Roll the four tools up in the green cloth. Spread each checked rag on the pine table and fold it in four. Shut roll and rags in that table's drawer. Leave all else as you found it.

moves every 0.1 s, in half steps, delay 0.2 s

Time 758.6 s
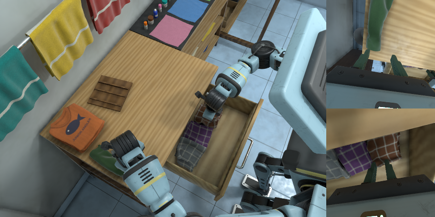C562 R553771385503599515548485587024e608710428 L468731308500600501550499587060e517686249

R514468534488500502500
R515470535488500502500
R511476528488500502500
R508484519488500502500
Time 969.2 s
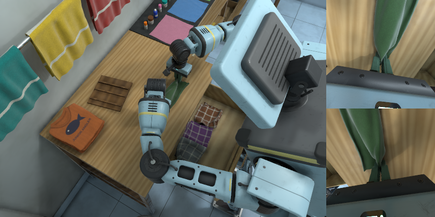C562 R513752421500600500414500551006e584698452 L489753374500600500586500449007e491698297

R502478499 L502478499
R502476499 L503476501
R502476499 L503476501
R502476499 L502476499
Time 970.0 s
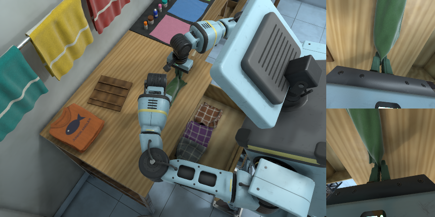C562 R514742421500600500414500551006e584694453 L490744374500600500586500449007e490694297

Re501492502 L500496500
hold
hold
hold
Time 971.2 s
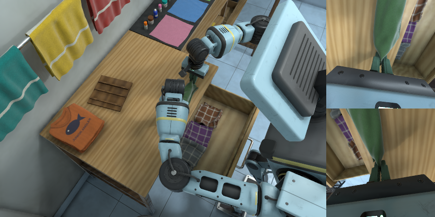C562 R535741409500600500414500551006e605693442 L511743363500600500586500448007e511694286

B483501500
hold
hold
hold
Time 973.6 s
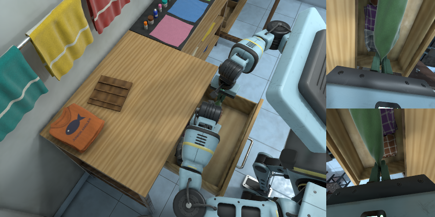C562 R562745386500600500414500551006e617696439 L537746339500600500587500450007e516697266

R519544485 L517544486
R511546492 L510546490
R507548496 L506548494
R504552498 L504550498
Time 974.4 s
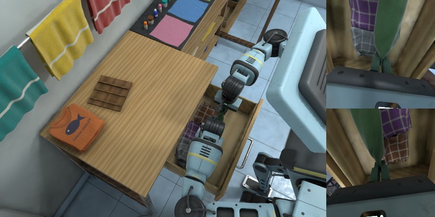C562 R567766382500600500414500550006e619708438 L543768335500600500587500450007e519710262

R502552499 L502552499e505518502
R502544499 L502544499
R502536499e500510496 L500538500
R502528499 L500528500
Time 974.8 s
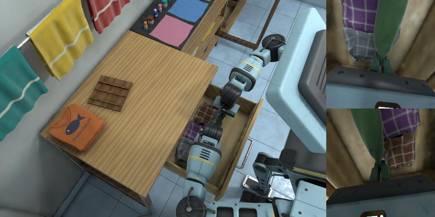C562 R567779381500600500414500551006e620714436 L543780335500600500587500450007e521714262

R500516500 L502516499
R500508500 L500506500
R500502500
hold
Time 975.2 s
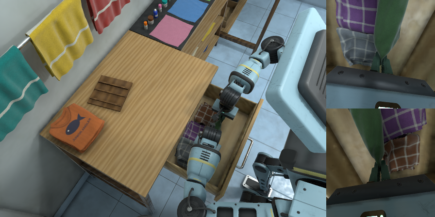C562 R567782381500600500414500550006e620715436 L543784335500600500587500450007e522716262

hold
hold
hold
R500510500 L500512500
R500522500 L500522500
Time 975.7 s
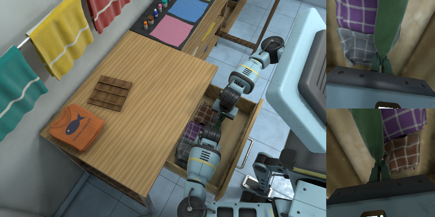C562 R567782381500600500414500550006e620715436 L543784335500600500587500450007e522716262

R502526499 L500526500
R504522500 L500522500
R505520497 L504520498
R507518496 L505518497
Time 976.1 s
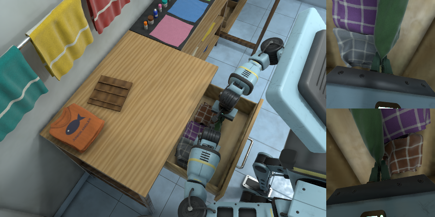C562 R568787381500600500414500550006e621717435 L543789335500600500587500450007e523719262

R509518495 L509518495
R511516494 L511516492
R512514493 L511514492
R512512493 L511512492
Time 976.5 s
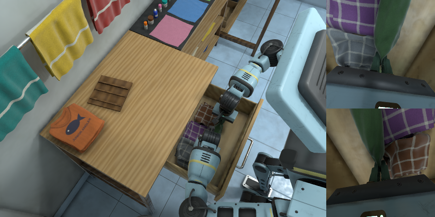C562 R570791380500600500414500551006e622719434 L545793334500600500587500450007e524721262

R512510493 L512512493
R512510493 L512510493
R512510493 L512508493
R512508493 L510506492
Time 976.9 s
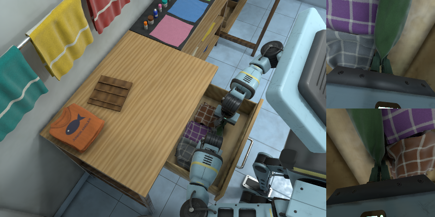C562 R572793379500600500414500550006e623721434 L547795333500600500587500450007e525723261

R511506494 L511506494
R511506494 L511506494
R511506494 L509504495
R509506495 L507502496
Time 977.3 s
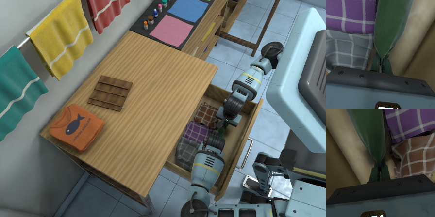C562 R574795377500600500414500551006e624722434 L550796331500600500587500450007e525724260

L505502497
hold
R502502499
hold
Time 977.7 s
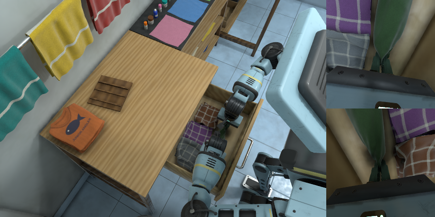C562 R575795377500600500414500551006e624722434 L551797331500600500587500450007e525724260

hold
R500502500500500500510 L500500500500500500508
R500502500500500500508
hold
hold
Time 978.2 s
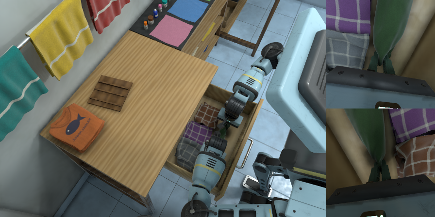C562 R575795377500600500414500551014e624723434 L551797331500600500587500450015e525724260

R500500500
hold
hold
hold
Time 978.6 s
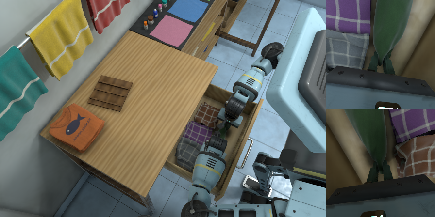C562 R575795377500600500414500551014e624723434 L551797331500600500587500450015e525724260

hold
hold
hold
hold
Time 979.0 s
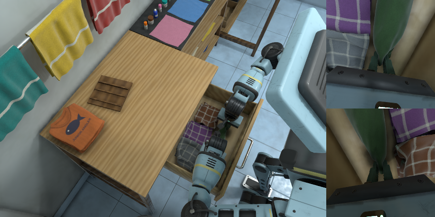C562 R575795377500600500414500551014e624723434 L551797331500600500587500450015e525724260

hold
hold
hold
hold
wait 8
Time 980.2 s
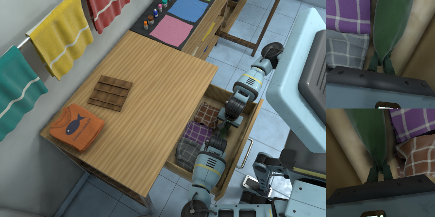C562 R575795377500600500414500551014e624723434 L551797331500600500587500450015e525724260

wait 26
R500500500500500500508 L500500500500500500507
hold
R500498500500500500514 L498500501500500500513
R500496500 L498498501
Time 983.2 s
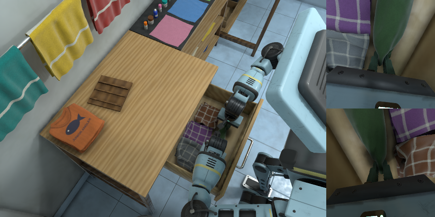C562 R575795377500600500414500551022e624723434 L551797331500600500587500450022e525724260

R498496501500500500508 L498498501500500500508
R499494503 L497496499
R499490503 L497490499
R501484502 L497482499
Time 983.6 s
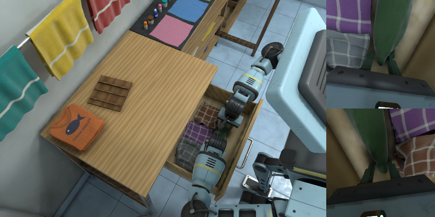C562 R575795377500600500414500551038e624722434 L551796331500600500587500450038e525724260

R499476503 L497476499
R497468504 L496468502e489480501
R496460505 L496460502e488476500
R497456504 L496456500e489476501
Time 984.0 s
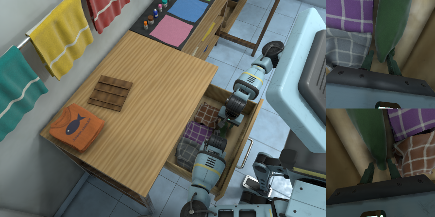C562 R575790377500600500414500551038e624720435 L550792331500600500587500450038e524721260

R496454505500500500497 L494452501500500500497
R496448505e491470509 L494446501
R494440506500500500497 L492440502
R495436507 L490434503
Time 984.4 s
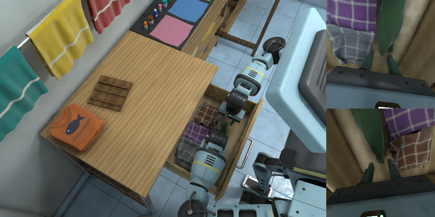C562 R574779378500600500414500551035e623714437 L548780331500600500587500450035e521716259

R495434507501500497497 L488432502500500500495
R495442507 L489440501
R496456505500500500500 L493458499
R497476504 L496476500
